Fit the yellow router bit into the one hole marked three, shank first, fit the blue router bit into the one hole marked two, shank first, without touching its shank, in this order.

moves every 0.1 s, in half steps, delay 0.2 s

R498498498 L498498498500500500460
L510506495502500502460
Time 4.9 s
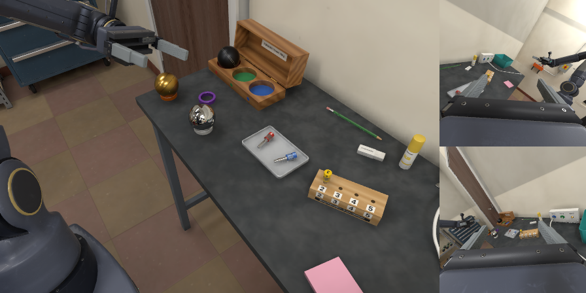C547 R547575268516507598591537482110e484514205 L472584385582507443450460423110e395529367

L525516488508500503460
R500500498 L546530479513500507500
L566542473517498512460
L576550472521498514460
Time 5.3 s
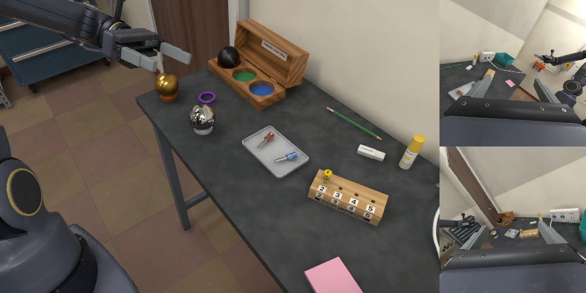C547 R547575268516507598591537482110e484514205 L477588383581512443451463421080e396530367

L579552470523498514464
L581554470523498514500
L581554470524498516500
L581554470524498516500
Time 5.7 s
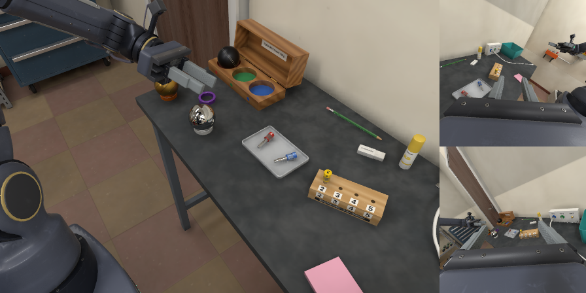C547 R547575268516507598591537482110e484514205 L495599377580529447455471416030e402531370

L579552470523498514500
L581554470523498514500
L582554472523498514500
L580552472523498514500
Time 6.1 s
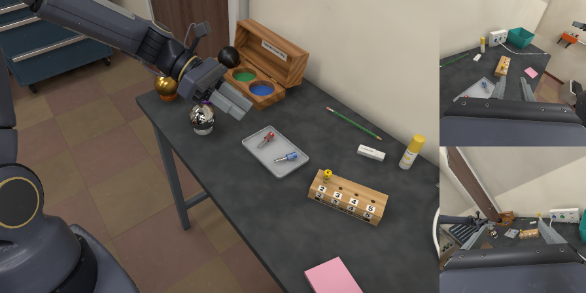C547 R547575268516507598591537482110e484514205 L513611370576546454458481411030e413534374

L580552472523496514500
L580550472523496514500
L580552474523498514500
L568548477519498512500
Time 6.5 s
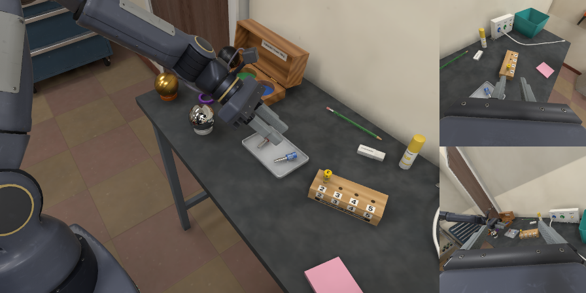C547 R547575268516507598591537482110e484514205 L531623364571560464460493409030e430537375

L556544480513498509500
L537534486506498503500
L523526490504498502500
L512516495
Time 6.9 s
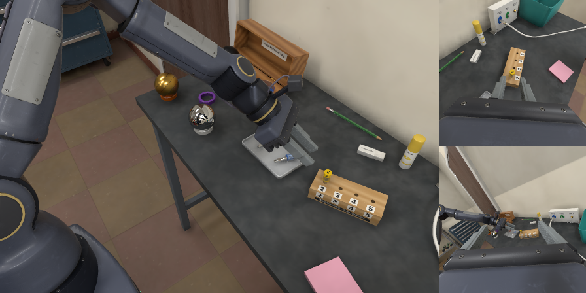C547 R547575267516507598591537482110e484514205 L543633360567568471461499408030e445541372

hold
hold
hold
hold
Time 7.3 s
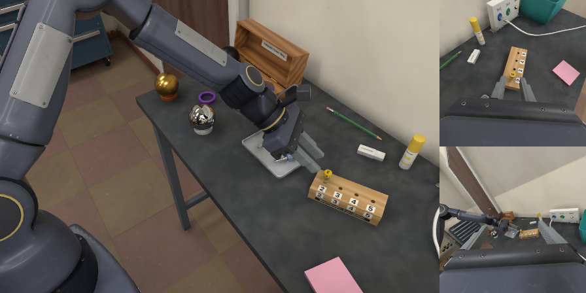C547 R547575267516507598591537482110e484514205 L545635359567568472462500408030e447542372

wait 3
L496498500
hold
hold
L500500498
L510512495
L519526490500502500500
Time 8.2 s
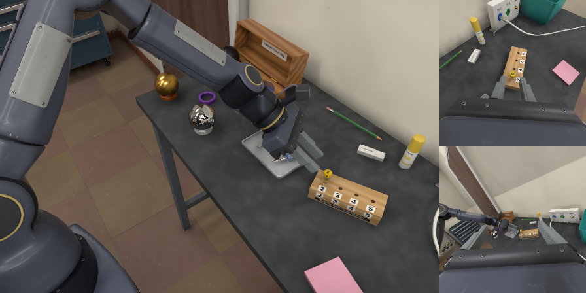C547 R547575267516507598591537482110e484514205 L545635359567568472462500408030e447542372

L521532490
L521530490
L517524492
L515520492
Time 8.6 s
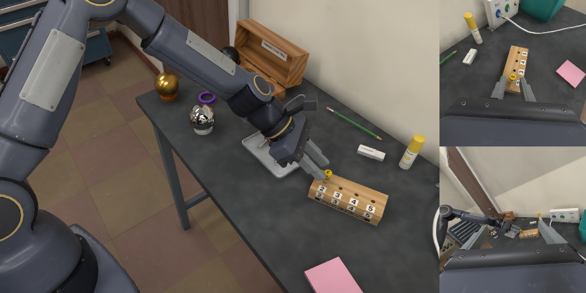C547 R547575268516507598591537482110e484514205 L550641357567569471461500408030e453548373

L508510495
hold
hold
L498498500500500500470
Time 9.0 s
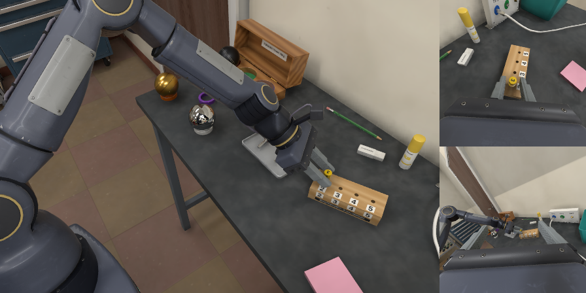C547 R547575267516507598591537482110e484514205 L552644356567569471461500408030e455550373

hold
hold
hold
hold
hold
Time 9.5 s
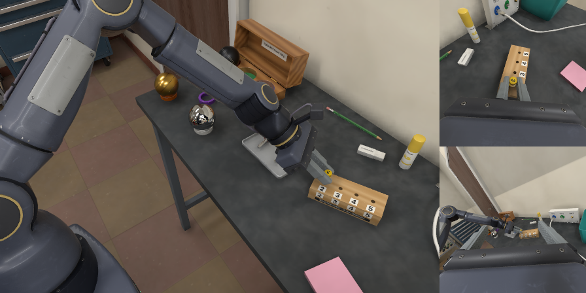C547 R547575267516507598591537482110e484514205 L552644356567569471461500408014e455550373

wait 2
L498488500
L498476500
L498468500
L498470498
L504470496
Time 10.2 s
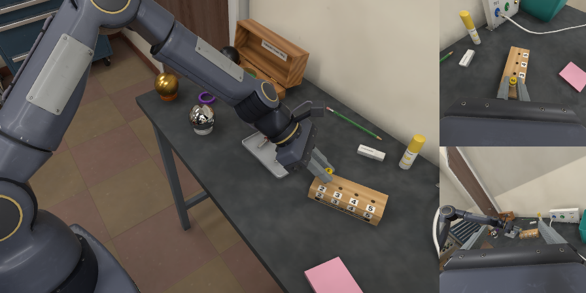C547 R547575267516507598591537482110e484514205 L552641356567569471461500408014e454547371

L511472493
L523482486
L530494479
L526504481
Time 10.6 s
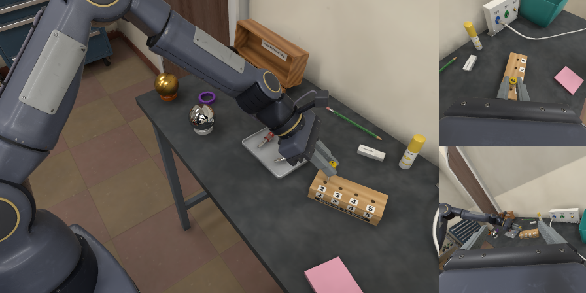C547 R547575267516507598591537482110e484514205 L554635355567569471461500408014e456544367

L517508488
L506506495
hold
hold
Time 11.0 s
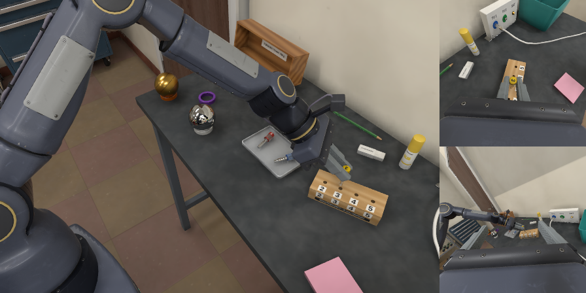C547 R547575267516507598591537482110e484514205 L559636351567569471461500408014e460545365

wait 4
L498500498
L500504498
L500508500
L498510500
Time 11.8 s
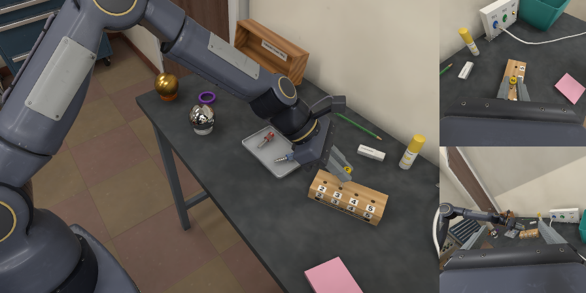C547 R547575267516507598591537482110e484514205 L559637351567569471461500408014e460545365

L498508500
L498508500
L498508500
L498510498
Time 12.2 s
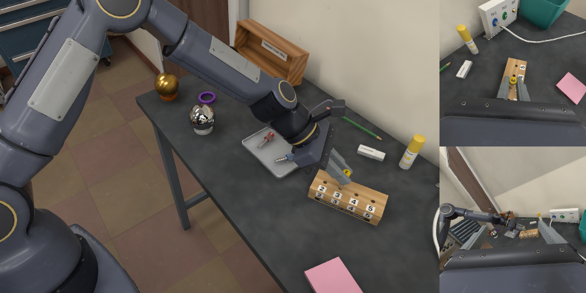C547 R547575267516507598591537482110e484514205 L559639351567569471461500408014e461547367

L498510498
L498508500
L498508500
L498508500
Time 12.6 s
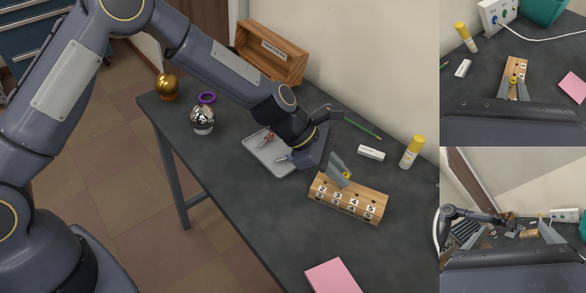C547 R547575267516507598591537482110e484514205 L559641351567569472461500408014e461549368

L498508500
L498508500
L498506500
hold
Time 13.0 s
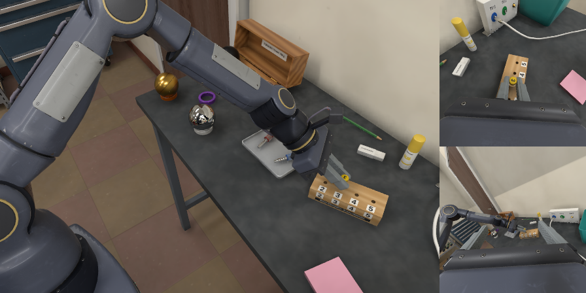C547 R547575267516507598591537482110e484514205 L559644351567569471461500408014e462551369

hold
L498500498500500500512
hold
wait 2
L498500500
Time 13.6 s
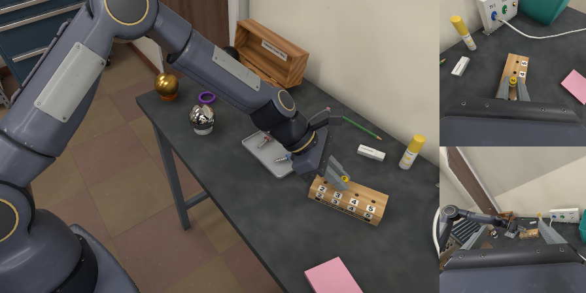C547 R547575267516507598591537482110e484514205 L559644351567569471461500408018e462551369

hold
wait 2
L490476503
L482456506
L477446514501496508500
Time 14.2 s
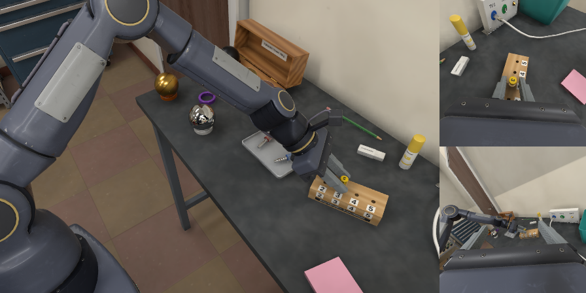C547 R547575267516507598591537482110e484514205 L559644352567569471461500408026e461550369

L474452523502492516500e495442448
L475474529502486524500e510454439
L475498533503482532500e528470433
L479508532503482534500e538486436
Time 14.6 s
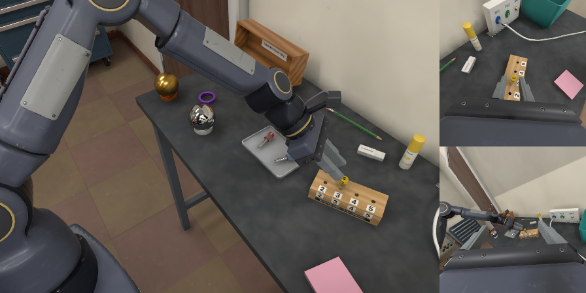C547 R547575267516507598591537482110e484514205 L554634355562574475465498406026e459539359

L479508534503482534500
L477508532503482534500
L477508532503482534500
L477508532503482534500
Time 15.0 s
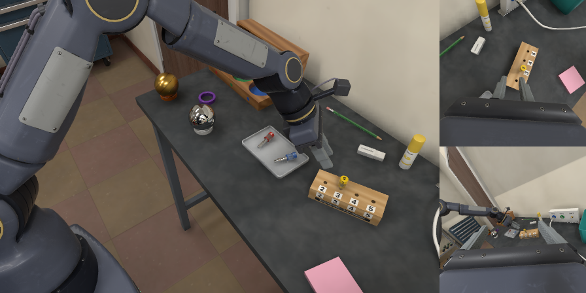C547 R547575267516507598591537482110e484514205 L550636363545588484479493402026e467537346

L477508532503482534500
L477506530503482534500
L477506530503482532500
L475506533503482532500
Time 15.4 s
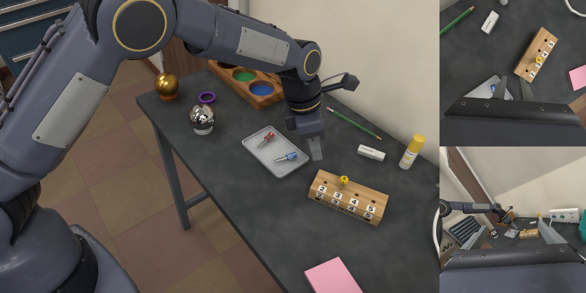C547 R547575267516507598591537482110e484514205 L545638370523597491495492400026e474542340

L475506533503482534500
L475506531503482534500
L475508529503482532500
L478514524503484528500
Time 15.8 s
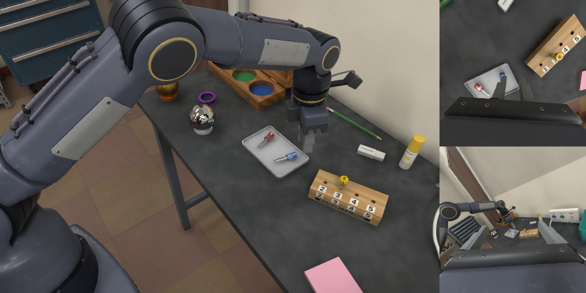C547 R547575267516507598591537482110e484514205 L540639377499600495511495401026e482552340

L482524518502488522500
L487530511501494512500
L492526505
L496516500
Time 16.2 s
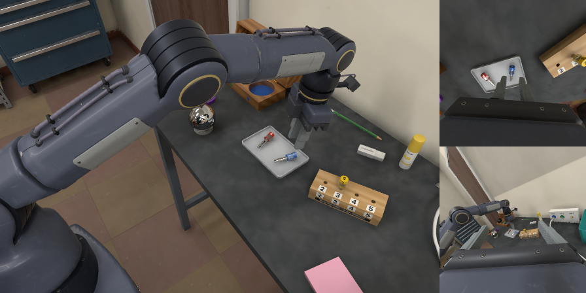C547 R547576267516507598591537482110e484514205 L537643382480598496522500402026e486563342

hold
hold
hold
hold
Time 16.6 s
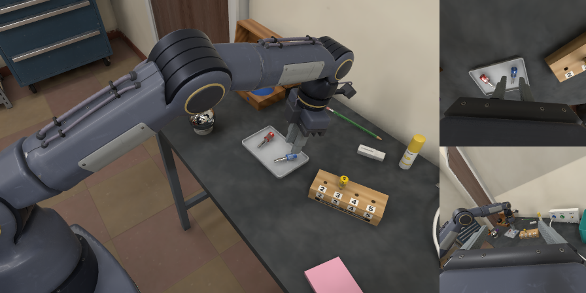C547 R547575267516507598591537482110e484514205 L536646382480598495522500402026e486563343

L498514498
L496528496
L496534496
L496530496
L496526498500500500500
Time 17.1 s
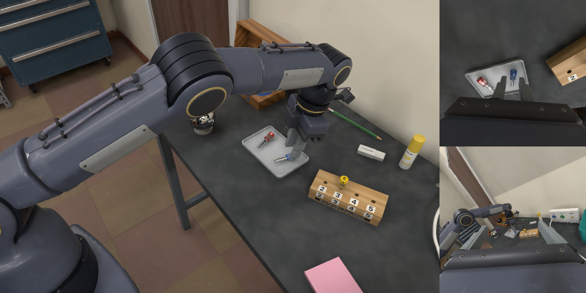C547 R547575267516507598591537482110e484514205 L536651381480598495522500402026e487565342

L496520498
L498510500
L498502500
hold
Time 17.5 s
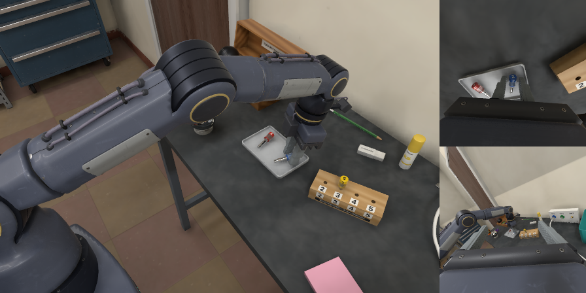C547 R547575267516507598591537482110e484514205 L536656381480598495522500402026e488568343

L498498500500500500473
hold
hold
hold
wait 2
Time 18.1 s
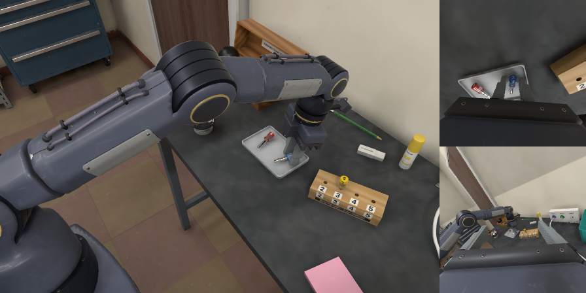C547 R547575267516507598591537482110e484514205 L536656381480598495522500402017e488568343

hold
hold
L498476500
L498454498500500498500
L501440492503500490500
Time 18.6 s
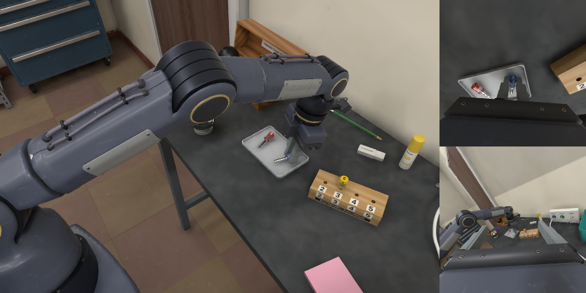C547 R547576267516507598591537482110e484514205 L536654381480598495522500402014e488567343

L507438487506500479500
L512454483507498471500
L512480481509498467500
L514490481511498465500
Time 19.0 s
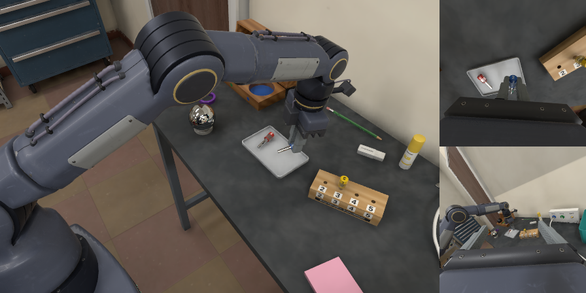C547 R547575267516507598591537482110e484514205 L537643378494600499522500403014e482552338

L514490479510498463500
L514488479510498463500
L514488479510498463500
L514488481509500465500
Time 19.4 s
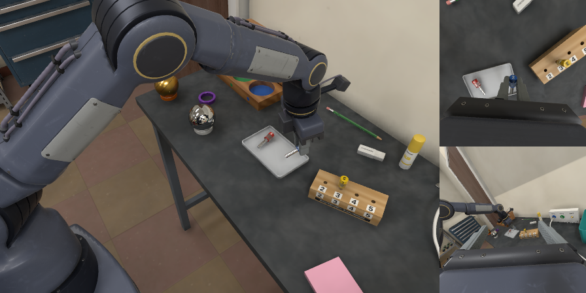C547 R547575267516507598591537482110e484514205 L541641374521598506524501403014e475540333

L514486481509500465500
L514486481510498463500
L514486479510498463500
L514486479508498463500
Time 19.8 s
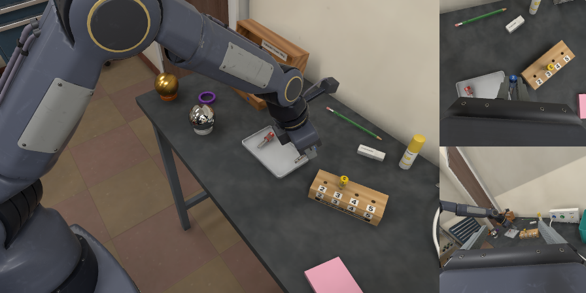C547 R547575267516507598591537482110e484514205 L544638369546588513525501403014e468533334

L512484481509498465500
L512484481511498465500
L512484481510498463500
L512482479510498463500e485528568
